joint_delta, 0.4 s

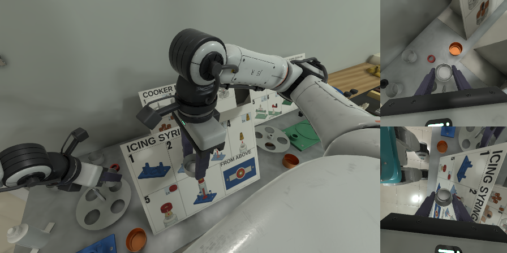R joints 80 48 -63 134 -81 109 4, 309 -178 1026, 0 0 -100, 99 -14 0, 54. L joints 106 22 -127 103 -98 36 38, 503 26 887, 29 -31 -91, -74 -67 0, 52. Torso joints 387. Base. Camera 138 -47 1361, 59 -41 -69, -57 -82 0

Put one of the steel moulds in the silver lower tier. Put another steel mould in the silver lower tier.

R501500502500502501500492 L448510523488450514509490 T499 B500500500
